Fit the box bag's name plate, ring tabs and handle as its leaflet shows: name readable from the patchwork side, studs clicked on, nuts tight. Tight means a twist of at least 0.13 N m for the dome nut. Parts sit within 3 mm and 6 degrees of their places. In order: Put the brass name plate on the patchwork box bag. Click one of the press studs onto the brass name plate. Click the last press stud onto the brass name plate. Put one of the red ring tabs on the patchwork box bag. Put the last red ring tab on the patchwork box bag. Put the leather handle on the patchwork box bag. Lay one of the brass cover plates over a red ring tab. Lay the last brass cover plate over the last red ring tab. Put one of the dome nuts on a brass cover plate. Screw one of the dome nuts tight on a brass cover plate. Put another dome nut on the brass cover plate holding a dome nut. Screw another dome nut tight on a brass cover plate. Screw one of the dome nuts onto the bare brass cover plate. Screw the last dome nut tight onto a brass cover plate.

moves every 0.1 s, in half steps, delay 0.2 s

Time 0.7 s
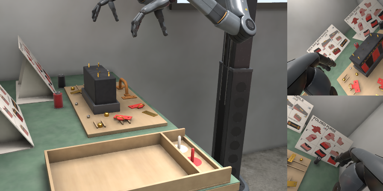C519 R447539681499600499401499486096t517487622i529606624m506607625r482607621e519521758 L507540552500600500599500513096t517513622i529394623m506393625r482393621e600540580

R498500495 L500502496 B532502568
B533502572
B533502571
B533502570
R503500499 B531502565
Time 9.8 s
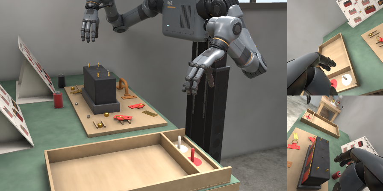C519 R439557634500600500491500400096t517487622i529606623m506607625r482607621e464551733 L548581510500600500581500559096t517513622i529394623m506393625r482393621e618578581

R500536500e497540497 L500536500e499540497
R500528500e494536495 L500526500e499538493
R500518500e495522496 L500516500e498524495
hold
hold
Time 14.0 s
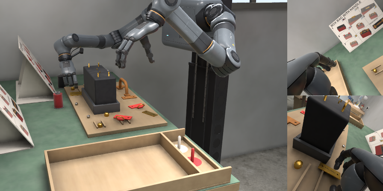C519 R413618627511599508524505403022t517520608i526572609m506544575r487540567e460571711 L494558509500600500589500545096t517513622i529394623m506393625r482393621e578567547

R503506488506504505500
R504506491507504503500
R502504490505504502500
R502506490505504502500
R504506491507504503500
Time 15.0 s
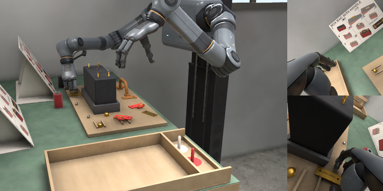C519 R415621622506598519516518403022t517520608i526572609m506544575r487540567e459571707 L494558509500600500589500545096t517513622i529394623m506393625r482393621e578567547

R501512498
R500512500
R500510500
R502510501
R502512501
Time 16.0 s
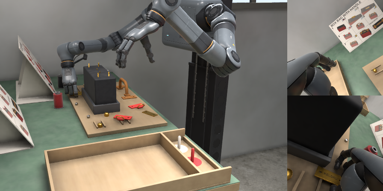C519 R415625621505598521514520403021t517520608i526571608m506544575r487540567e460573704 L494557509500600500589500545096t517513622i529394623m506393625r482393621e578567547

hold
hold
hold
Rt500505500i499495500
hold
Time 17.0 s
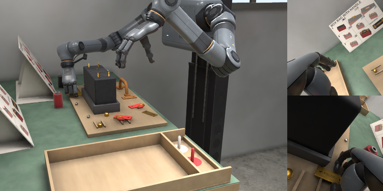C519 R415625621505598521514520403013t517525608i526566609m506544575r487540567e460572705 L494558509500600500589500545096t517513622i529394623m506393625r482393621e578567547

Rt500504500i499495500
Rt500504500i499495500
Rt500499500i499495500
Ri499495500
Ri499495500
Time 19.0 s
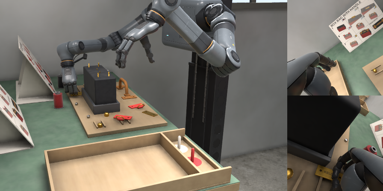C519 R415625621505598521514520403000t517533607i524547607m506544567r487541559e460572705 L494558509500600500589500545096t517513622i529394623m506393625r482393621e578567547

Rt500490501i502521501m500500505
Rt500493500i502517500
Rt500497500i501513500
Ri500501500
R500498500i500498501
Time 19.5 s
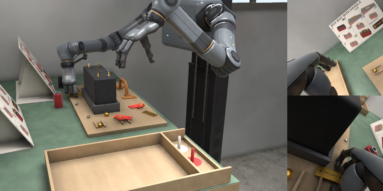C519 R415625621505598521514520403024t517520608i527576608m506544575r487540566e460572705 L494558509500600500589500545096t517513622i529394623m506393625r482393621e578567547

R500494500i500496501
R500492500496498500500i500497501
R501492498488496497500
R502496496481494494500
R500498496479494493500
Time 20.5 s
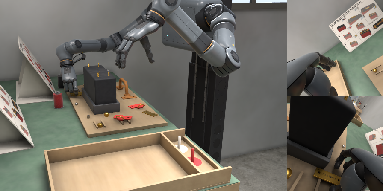C519 R415624620510599506520504402024t517519608i526574609m506544575r487540566e461574707 L493558509500600500589500545096t517513622i529394623m506393625r482393621e578567547

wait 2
R500502500
R501506498
R501510498
R500512500
R499512502
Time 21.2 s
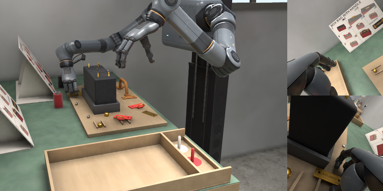C519 R415624619510599506520504402024t517519608i526574609m506544575r487540566e461574706 L494558509500600500589500545096t517513622i529394623m506393625r482393621e578567547

R501510503
R500500500
hold
R499500502
hold
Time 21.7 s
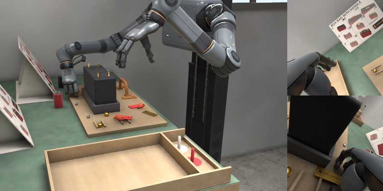C519 R415626619510599506520504402024t517519608i526574609m506544575r487540566e462575706 L494558509500600500589500545096t517513622i529394623m506393625r482393621e578567547

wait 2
Ri500499500
Rt500504500i499495500
hold
Rt500504500i499495500
Rt500503500i499495500
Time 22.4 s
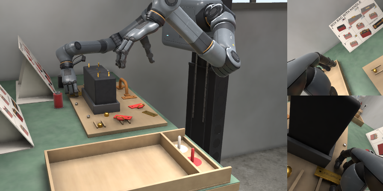C519 R415626620510599506520504402021t517520608i526572609m506544575r487540566e462575706 L494558509500600500589500545096t517513622i529394623m506393625r482393621e578567547

Ri499495500
Rt500502500i500495500
Rt500502500i500495500
Rt500503500i500495500
Rt500504500i500499500
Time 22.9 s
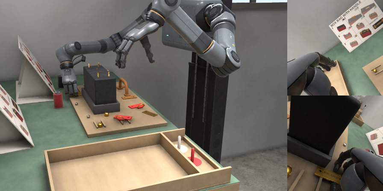C519 R415626620510599506520504402013t517525608i526564609m506544575r487540566e462575706 L494558509500600500589500545096t517513622i529394623m506393625r482393621e578567547

Rt500501499i500498499
Rt501503498i500496498m500500498r500500498
Rm500500497r500500497
Rt501505498i500494497
Ri499493497m500500497r500500497
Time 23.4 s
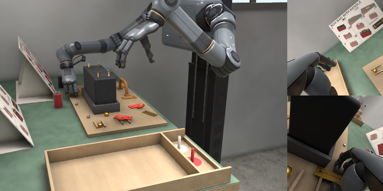C519 R415626620510599506520504402010t517527607i525563609m506544574r487540566e462574706 L494558509500600500589500545096t517513622i529394623m506393625r482393621e578567547

Rt500503500m500500497r500500497
Ri500499501m500500497
Rm500500497r500500497
R498498499t500501500i500499501m500500497r500501498
R494498499t500502500i500497500
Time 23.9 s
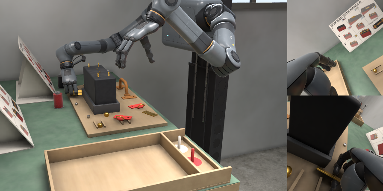C519 R415626620510599506520504402003t518531607i525557607m506544569r487540561e462575706 L494558509500600500589500545096t517513622i529394623m506393625r482393621e578567547

R490498498t500503499r500501499
R486500496i500497499m500501499r500501499
R482500496t500503499i500497499
R482500496
R484500497i500498500
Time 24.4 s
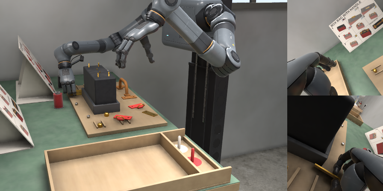C519 R413626619510599506520504402000t518534606i525554607m506544566r487542559e461574704 L494558509500600500589500545096t517513622i529394623m506393625r482393621e578567547

R486500496t500501500
R492498499
Rt500501500m500499501r500500501
R499500502t500502500i500499500
Ri500498500
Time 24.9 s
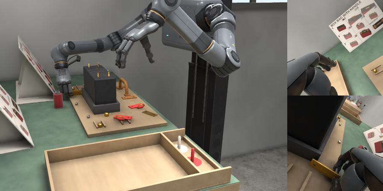C519 R409626618510599506520504402000t518535606i524552607m506545566r487542559e459572701 L494558508500600500589500545096t517513622i529394623m506393625r482393621e578567547

hold
R496500498500498500500t500502500
R493500497500496500500t500503500i500498499
R491500496500492500500i500497499
R489500495500490500500m500501499r500500499
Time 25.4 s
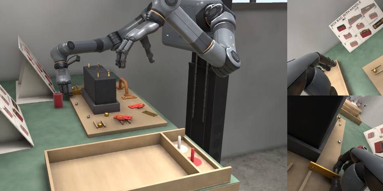C519 R409626618510599506521504402000t518536607i524551608m506544567r487542559e459572700 L494558509500600500589500545096t517513622i529394623m506393625r482393621e578567547

R487500494495490498500
R486500496487490494500t500503499
R487500501481490494500
R488500501477492492500i500497498
R493498501474496490500
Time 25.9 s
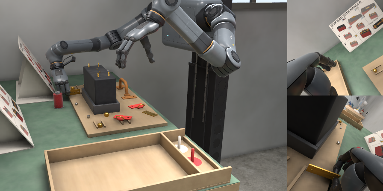C519 R406625617512599501530497405000t517536607i524551608m506545566r487542559e457569695 L494558508500600500589500545096t517513622i529394623m506393625r482393621e578567547

R495498502472498489500
R498500504480500491500
hold
hold
R501500503496500498500
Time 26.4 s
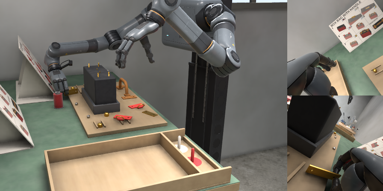C519 R405625616520596480532474409000t517537607i524551608m506545566r487542558e457569692 L493558509500600500589500545096t517513622i529394623m506393625r482393621e578567547

R503500503494500495500
R504500506492500494500
R502500505492500494500
R503500503494500495500
R502500501i500497499
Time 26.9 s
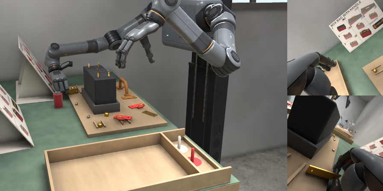C519 R405625617524594475531469410000t517537607i524551608m506545566r487542558e458569692 L494558509500600500589500545096t517513622i529394623m506393625r482393621e578567547

Rt500501500i500499500
Rt500499500i500501500
Rt500498500i500502500
Rt500498500i500502500
Rt500497500i500503500
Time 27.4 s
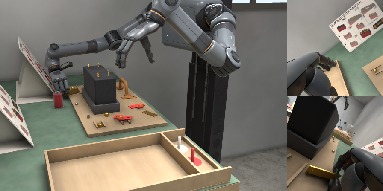C519 R406625617525593473530466411000t517536607i524552609m506545566r487542558e458569692 L494558509500600500589500545096t517513622i529394623m506393625r482393621e578567547

Rt500494500i501507500m500500501r500500501
Rt500492500i501511500m500499505r500499504
Rm500499507r500499505
Rm500499507r500499505
R500500500502500501500t500496500i500504500r500499504
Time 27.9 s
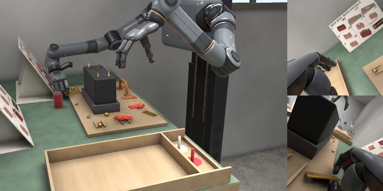C519 R405625617525593473530466411008t517529607i525561608m506544569r487541561e458569692 L494558509500600500589500545096t517513622i529394623m506393625r482393621e578567547

R499498502505500504500t500494501i500506501r500500503
R498498505510500507500t500496500i500504500m500500501r500500502
R497498507514500508500t501492501i501507500
R497500507516500509500t500497500i500503500
R499500508515500511500t501495500i501507500
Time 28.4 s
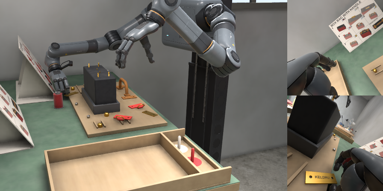C519 R405625618522595479531472409018t517522608i526569609m506543574r487540566e458570693 L494558509500600500589500545096t517513622i529394623m506393625r482393621e578567547

R499498508515498511500
R498498504510498507500t500498500
Ri500501500
hold
hold
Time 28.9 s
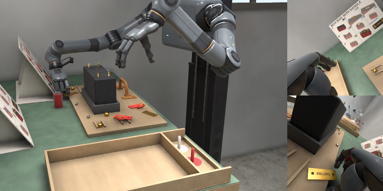C519 R404625620514599490534486407027t518516608i527576609m506543574r487540566e458570696 L494558509500600500589500545096t517513622i529394623m506393625r482393621e578567547

R504486502502496501500
R507474503505490502500t500503500i500497500
R511478505509480504500t500502500i500498500
R517492506514472504500t501505499i500496499m500500498r500500498
R520500505514470504500t500500499i500499500m500500501r500500501
R517502506513470506500t500502499i500497499m500500499r500500499
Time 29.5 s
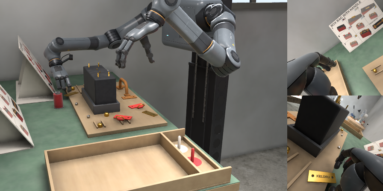C519 R405621621513599495542490410024t517518608i526574609m506543574r487540566e456568696 L494558509500600500589500545096t517513622i529394623m506393625r482393621e578567547

R518506508512472508500t500500501i500500501m500500501r500500501
R519508506510476507500t500501500i500499500
R511506505505486502500t500500501i500501501r500500501
R504502502502494501500
hold
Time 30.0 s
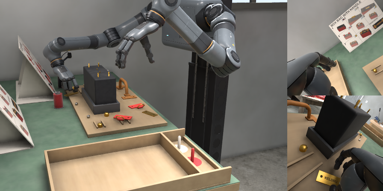C519 R410623623506599510565504424021t518520607i526572609m506543574r487540566e455566691 L494558509500600500589500545096t517513622i529394623m506393625r482393621e578567547

hold
hold
R500500500
R500504500501500498500
R500508500
R500510500
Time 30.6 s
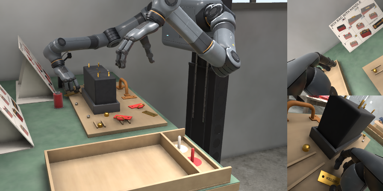C519 R411623623505599510566504425021t517520608i526573609m506543574r487540567e455566691 L494558509500600500589500545096t517513622i529394623m506393625r482393621e578567547

R500510500
R500510500
R500510500
R500510500
R500500500
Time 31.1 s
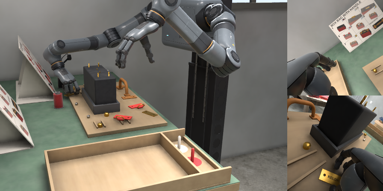C519 R411625623506599511566504425021t517520608i526573609m506543574r487540567e456566690 L494558509500600500589500545096t517513622i529394623m506393625r482393621e578567547

hold
hold
hold
hold
hold
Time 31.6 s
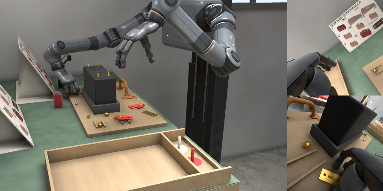C519 R411626623506599510566504425021t517520608i526573609m506543574r487540567e456566689 L494558509500600500589500545096t517513622i529394623m506393625r482393621e578567547

Rt500501500
Rt500505500i500495500
hold
Ri500495500
Ri500495500
Ri500495500
Rt500502500i500495500
Rt500503500i500495500
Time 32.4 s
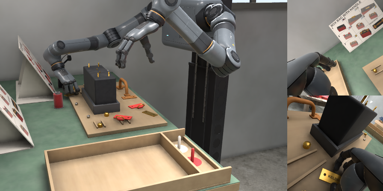C519 R411626623506599511566504425014t518525608i526567609m506543574r487540567e456566689 L494558509500600500589500545096t517513622i529394623m506393625r482393621e578567547

Ri500495500
Rt500500499i500499499
Rt500503498i500496498m500500499r500500499
Rm500500497r500500497
Rt500506498i499495498
Rm500500497r500500497
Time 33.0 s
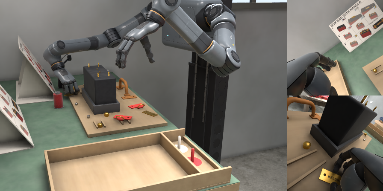C519 R411626623506599511566504425010t517526608i525562609m506543574r487540567e456566689 L494558509500600500589500545096t517513622i529394623m506393625r482393621e578567547

Rt500506498i499493497m500500497r500500497
Rt501507497m500500497r500500497
R500496500
R500490500t501508497i499491496m500500497r500501498
R500472500500504500500
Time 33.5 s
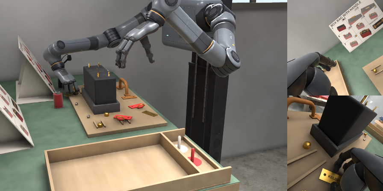C519 R410626623506599511566504425010t517527608i525562609m506544569r487540562e456566689 L494558509500600500589500545096t517513622i529394623m506393625r482393621e578567547

R501452498500512500500t501509496i499490494m500500497r500501498
R500430496500530500500
R501414494500550500500m500501498r500501497
R501410494500562500500
R501416494498566499500
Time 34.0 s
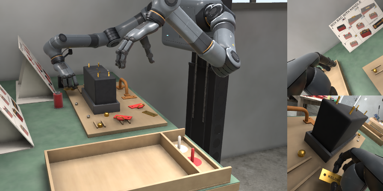C519 R410616623507599510557504418010t517527608i525562610m506544566r487542559e455566695 L494558508500600500589500545096t517513622i529394623m506393625r482393621e578567547

R501420492498566499500
R501426492500566500500
R504428491500566500500
R509430491499566497500
R517436486499566497500
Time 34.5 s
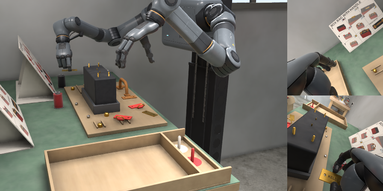C519 R410593621511599504499504400010t517527608i525562609m506545565r486542557e457567710 L493558509500600500589500545096t517513622i529394623m506393625r482393621e578567547

R527442479500566500500
R541454472500566500500
R554468468500566500500
R565484464500566500500
R571496460500566500500
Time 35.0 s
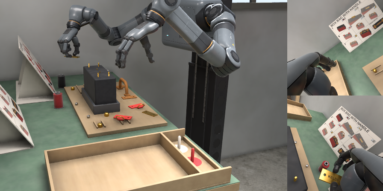C519 R416576616511599496440504420010t517527608i525562609m506545565r486542557e458567712 L493558509500600500589500545096t517513622i529394623m506393625r482393621e578567547

R575510455501564498500
R578520450501560498500
R567532454502544501500
R552540462502522501500
R532532477
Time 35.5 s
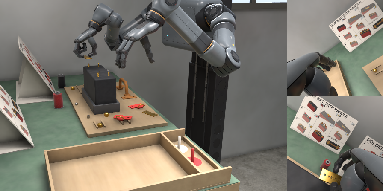C519 R436576604507599490405504470010t517527608i525562609m506545565r486542557e459572697 L494558509500600500589500545096t517513622i529394623m506393625r482393621e578567547

R512514492
hold
hold
R503500497
R517504488501502498500
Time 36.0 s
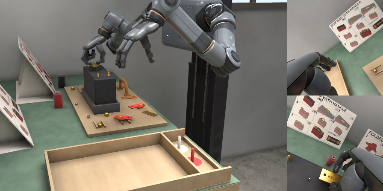C519 R443582599506599490402503479010t517527608i525562609m506545565r486542557e462575690 L494558509500600500589500545096t517513622i529394623m506393625r482393621e578567547

R528508477501504498500
R526512477500504500500
R518514484
R510510493
hold
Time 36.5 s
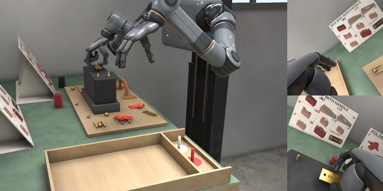C519 R448584595506599490402504481010t517527608i525562609m506545565r486542557e463576686 L494558509500600500589500545096t517513622i529394623m506393625r482393621e578567547

R500500500
hold
hold
R500498500498498499500
R498500499
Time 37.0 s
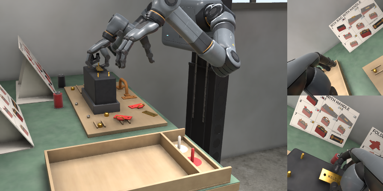C519 R449585594506599490402504481010t517527608i525562609m506545565r486542557e464576685 L493558509500600500589500545096t517513622i529394623m506393625r482393621e578567547

R498504499
R500508500
R500510500
R500510500
R502508501
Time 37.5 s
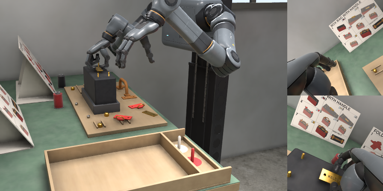C519 R449586593507599489402504481010t517527608i525562609m506545565r486542557e464577686 L494558509500600500589500545096t517513622i529394623m506393625r482393621e578567547

R502508501
R500506500
R500504500
hold
hold
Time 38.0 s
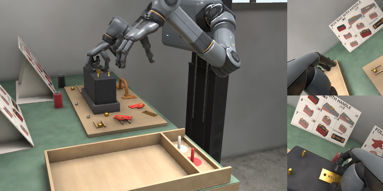C519 R449588593506599489402504481010t517527608i525562609m506545565r486542557e465577687 L494558509500600500589500545096t517513622i529394623m506393625r482393621e578567547

Lm500501500
Lm500515500r501508501
Lm500547486r503537497
Li500501500m500556466r505563472
Lm500544454r504556453
Lm500520463r502530451
hold
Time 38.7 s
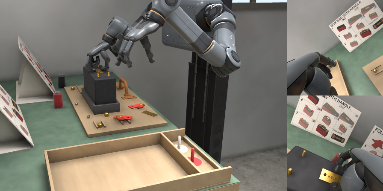C519 R449588593507599489402504481010t517527608i525562609m506545565r486542557e465577687 L494558509500600500589500545081t517513622i529394624m506436612r485430617e578567547

Lr500500489
Lr500500496
Rt501505498i499495497m500500499
Rt501500500i500499500m500501500 Lr500500499
Rt500499500i500501500m500500501
Rt500498500i500502500m500500501
